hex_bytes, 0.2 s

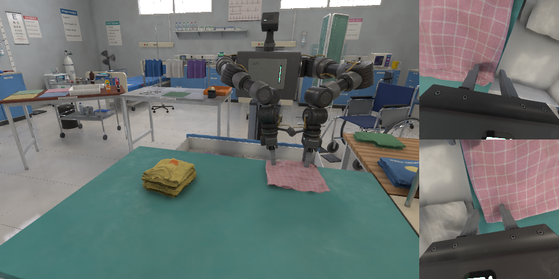R 283 474 936, 17 98 -9, -19 -6 -98, 44. L 420 473 914, -4 100 -3, 21 4 98, 43. Base. Camera 1277, 0 37 93, 100 0 0

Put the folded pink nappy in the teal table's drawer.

7FC7FE81E80080080098A80A80281F8008008009B4800800800
